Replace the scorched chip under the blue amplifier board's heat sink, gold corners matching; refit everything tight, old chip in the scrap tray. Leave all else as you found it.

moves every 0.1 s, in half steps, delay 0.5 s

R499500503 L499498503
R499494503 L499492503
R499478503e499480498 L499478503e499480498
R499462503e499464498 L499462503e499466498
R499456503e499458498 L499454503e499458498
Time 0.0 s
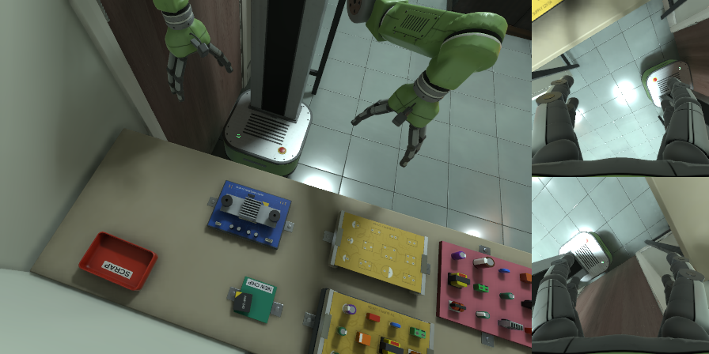C566 R466637379514599492422506437126t518426647i518574647m482574647r482426647e466605454 L579637338487599494431496572126t518574647i518426647m482426647r482574647e569601413

R499462503e500462500 L499460503e500462500
R499472503e500472500 L499472503e500472500
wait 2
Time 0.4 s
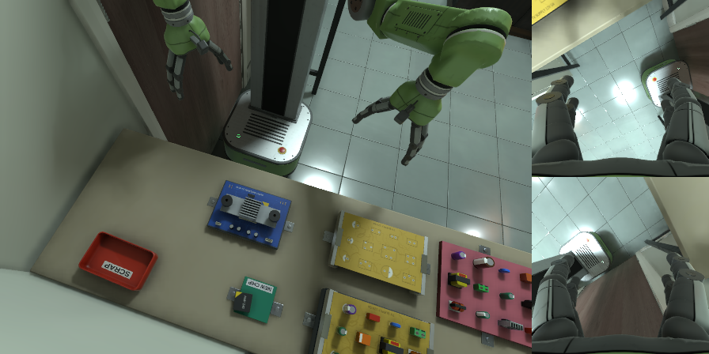C566 R467632379514599492422506437126t518426647i518574647m482574647r482426647e466601454 L579633338487599494431495572126t518574647i518426647m482426647r482574647e570597413

hold
hold
hold
R499498503498494501500t500504500i500496500m500496500r500504500 L502502496497516492500t500495500i500505500m500505500r500495500
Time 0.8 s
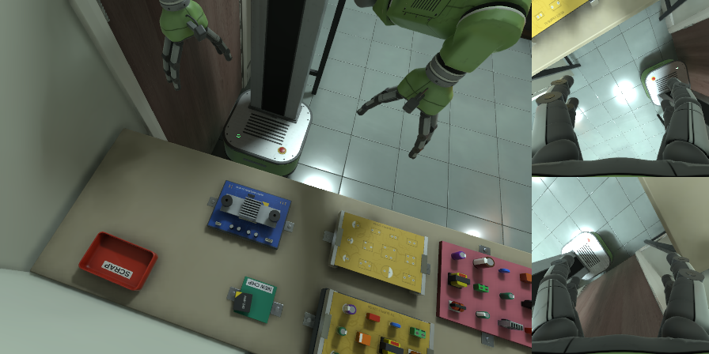C566 R467627379514599492422506437126t518426647i518574647m482574647r482426647e466595454 L579627339487599494431495572126t518574647i518426647m482426647r482574647e570591413

R499498503497486499500t500510500i500490500m500490500r500510500 L505506489493536483500t500490500i500510500m500510500r500490500
R500500500496480501500t500512500i500489500m500489500r500511500 L507510478490556471500t500488500i500512500m500512500r500488500
R499502498494474502500t500510500i500489500m500489500r500511500 L509510470489572462500t500490500i500511500m500511500r500489500
R499502498494468502500t500507500i500489500m500489500r500511500 L507506460489586454500t500493500i500511500m500511500r500489500
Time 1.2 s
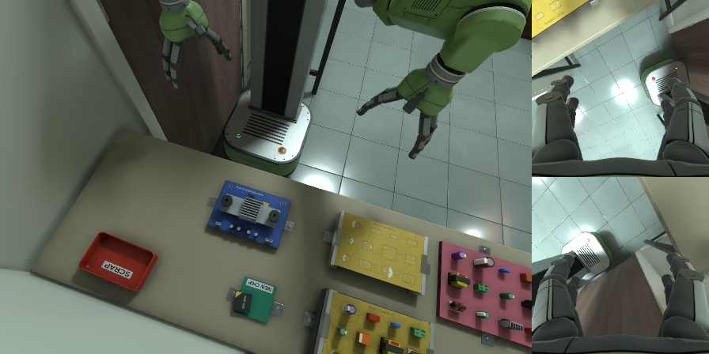C566 R467627379514599492423506437126t518426647i518574647m482574647r482426647e466596454 L579627338487599494432496573126t518574647i518426647m482426647r482574647e570592413

R500500500494464502500t500505500i500489500m500489500r500511500 L506502451490594449500t500495500i500511500m500511500r500489500
R500500500491462501500t500505500i500489500m500489500r500511500 L501496444493596445500t500495500i500511500m500511500r500489500
R500500500491462501500t500506500i500489500m500489500r500511500 L498492442493596442500t500494500i500511500m500511500r500489500
R500500500492464503500t500507500i500489500m500489500r500511500 L494486439496596440500t500493500i500511500m500511500r500489500
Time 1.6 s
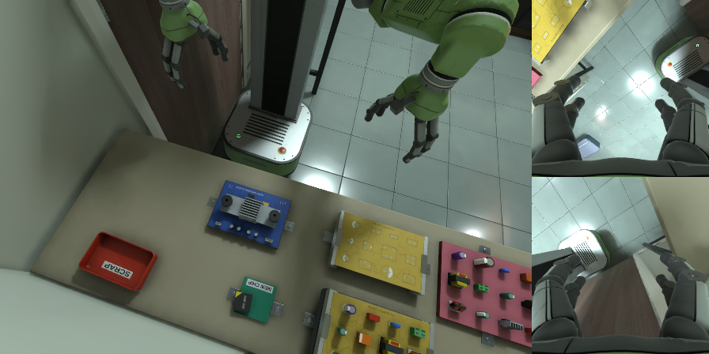C566 R467627378515598491434503425105t518440647i518560647m482560647r482440647e466597454 L582630332507599489472513595104t518560647i518440647m482440647r482560647e567593412

R502500499492464503500t500508500i500489500m500489500r500511500 L491482439499594436500t500492500i500511500m500511500r500489500
R501502497492462503500t500509500i500489500m500489500r500511500e500502500 L485478438498590432500t500491500i500512500m500512500r500488500
R501500497489462502500t500509500i500488500m500488500r500512500 L480476441500586431500t500491500i500512500m500512500r500488500
R500500500491462504500t500509500i500488500m500488500r500512500 L478474445504584426500t500491500i500512500m500512500r500488500
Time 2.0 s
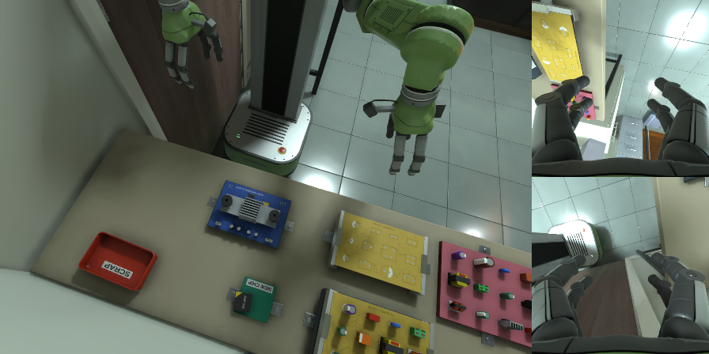C566 R467627378516598490455498411087t518446647i518549647m482549647r482451647e465599454 L583629321529592474538514591087t518554647i518452647m482452647r482548647e563595411

R500502500491462504500t500509500i500487500m500487500r500513500 L475470447503580421500t500491500i500512500m500512500r500488500
R501502497491462504500t500512499i500494499m500494499r500506499e498504497 L473468451503576417500t500488500i500506500m500506500r500494500
R501502497491462504500t500512499i500494499m500494499r500506499 L470468455503572414500t500488500i500505500m500505500r500495500
R501500497489462502500t500512500e497500499 L466468460503570410500t500488500
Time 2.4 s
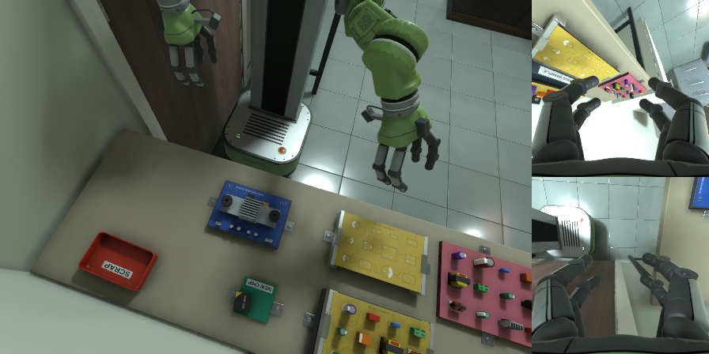C566 R467628377517598488481491402063t518456647i518536647m482536647r482464647e465600453 L581625307544574449586480547063t518544647i518465647m482465647r482535647e559598413

R501500497489462502500t500506498i500486496m500486496r500514496 L464472464503566407500t500492498i500515496m500515496r500485496
R502502499491462504500t500501500i500499500m500499500r500501500 L462472468501560403500t500498500i500501500m500501500r500499500
R502502499489462505500t500502500i500499500m500499500r500501500 L461474473501556403500t500499500
R501502497489462505500t500513497i500487496m500487496r500513496 L456474476499554400500
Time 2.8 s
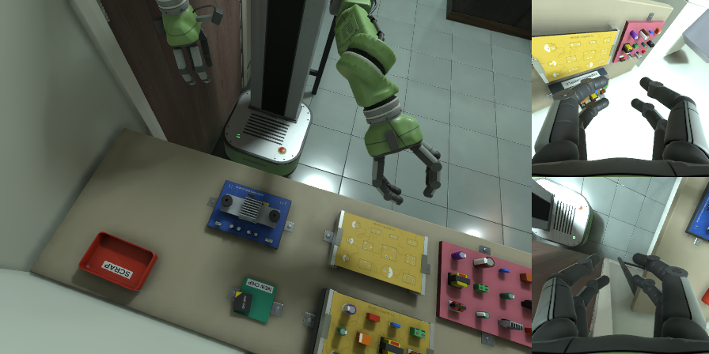C566 R467628376518597486510484402039t518469646i518525646m482525646r482475646e465601453 L575618295546549426570429496039t518530647i518475647m482475647r482525647e557601416

R501502497489462505500t500500501i500503501m500503501r500497501 L454476480496552400500
R501500497489462505500t500499501 L450480485495548398500i500499500m500499500r500501500
R501500497489460505500 L447482489492546397500
R501502497489462505500i500505501m500505501r500495501 L446488495488546398500
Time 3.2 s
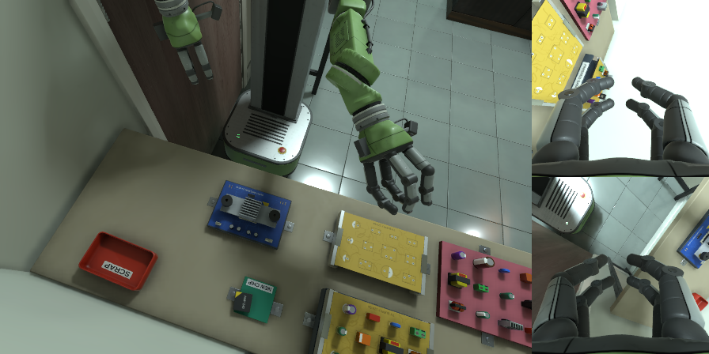C566 R468629375520597484538478410028t518475646i518519645m482519645r482481645e465603453 L566611286533524409501403475028t518524647i518480646m482480646r482520646e558603420

R501502497489462505500 L444490499485546397500
R501500497489462505500 L440494504481546398500e507476488
R501500497489462505500e498506494 L438496507476546398500e507506488
R501502497487462506500e502478513 L436506516475546399500e507532488
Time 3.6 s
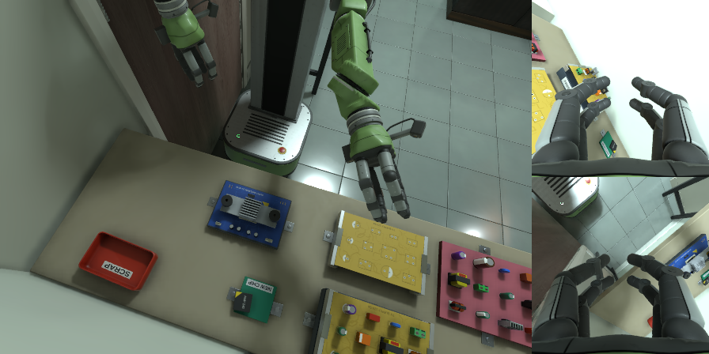C566 R468629373522596482565472429027t518478647i518521646m482521646r482479646e465605452 L553606281505504400421439493030t518523647i518478647m482478647r482523647e559600421

R501502497487462506500e503474515 L439504521470546403500e507530488
R502502499487462506500 L440508532465548403500
R502502499487462506500 L440510540460550407500
R499500496486462507500 L440512547458554410500
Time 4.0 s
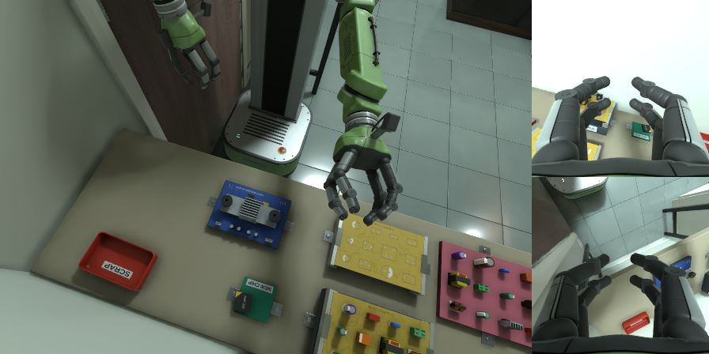C566 R468630372523595481581470450029t518478647i518522646m482522646r482478646e464608451 L540605282476499403403501524030t518523647i518477647m482477647r482523647e560596419

R499502496486462507500 L443514555454556413500
R501502497487464506500 L446518564449560416500
R502502499487464506500 L451522571447562423500e501498487
R501500497486464507500 L456522579446566428500
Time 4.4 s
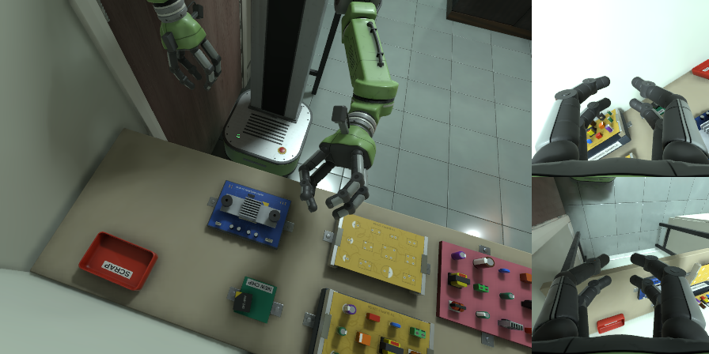C566 R468630371525595479593471477029t518478647i518522646m482522646r482478646e464605453 L526607288445505416442569542030t518523647i518477647m482477647r482523647e561602417

R501500497486464507500 L461526586444570429500
R501502497488466508500 L470528589442572433500
R501502497488466508500 L477532592440574439500
R501500497486464507500 L485532594441578443500
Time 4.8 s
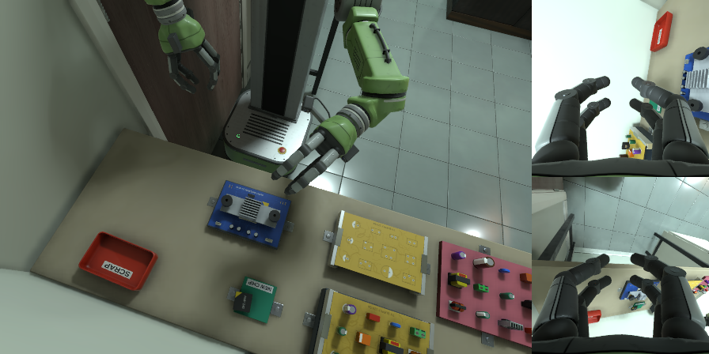C566 R469631370526594477596475506029t518478647i518522646m482522646r482478646e464608452 L513612301423522440511597521030t518523647i518477647m482477647r482523647e562604415

R501500497486466507500 L493532595442580445500
R501502497486466507500 L505530595442584448500
R502502499487466509500 L514530591444586451500
R502502499487470509500 L521526579450582456500e492486517
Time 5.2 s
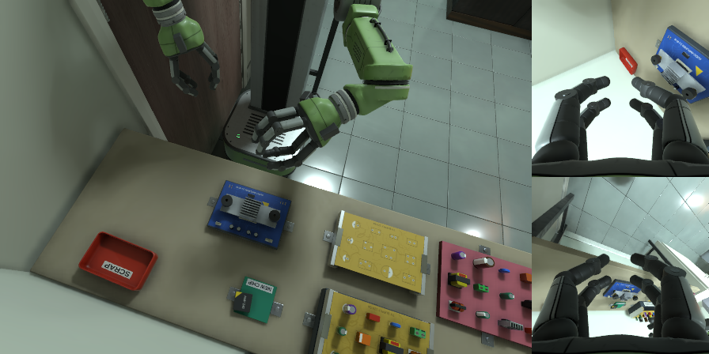C566 R469632369528593475592482534029t518478647i518522646m482522646r482478646e464611451 L506620320416544469553577464030t518523647i518477647m482477647r482523647e561604416

R501500497488474508500 L526522569458574461500
R501500497492478505500 L525514553469558470500
R500500500493484504500 L520510535478542478500
L512504518490524488500
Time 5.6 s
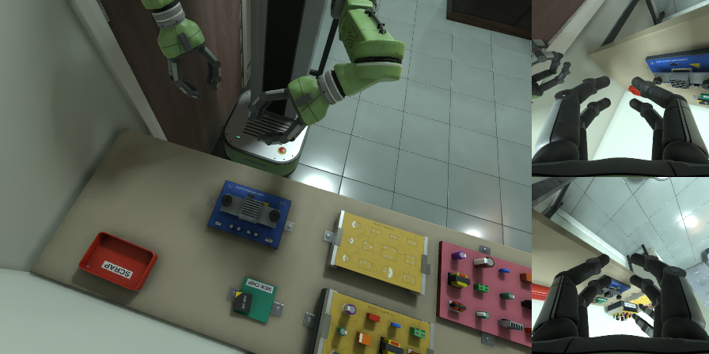C566 R469632368529591472580493560029t518478647i518522646m482522646r482478646e463613451 L507628342430571495530524408030t518523647i518477647m482477647r482523647e559604419

R501498502497498499500
Re498512489
R501500502500500500500
hold
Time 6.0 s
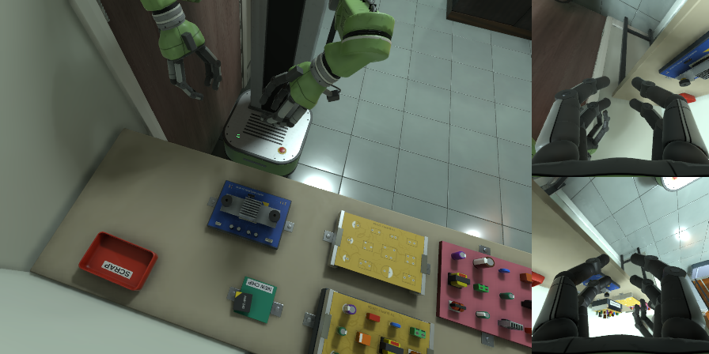C566 R469632367530591471571499571029t518478647i518522646m482522646r482478646e463615450 L511632352444583503497501400030t518523647i518477647m482477647r482523647e558603423

hold
hold
R501498504 L501498504
R499498506
